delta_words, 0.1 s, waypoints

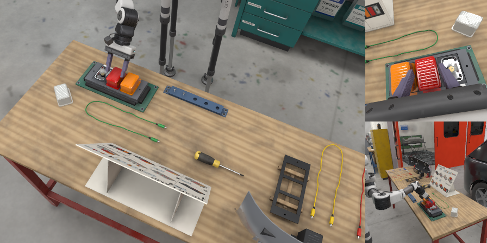R -196 1006 829, -24 81 -54, -92 -1 39, 57. Base. Camera 1106, 7 86 51, 100 -8 0

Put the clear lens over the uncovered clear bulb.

R left 3 up 18 near 1 tipaway 0 B500500500
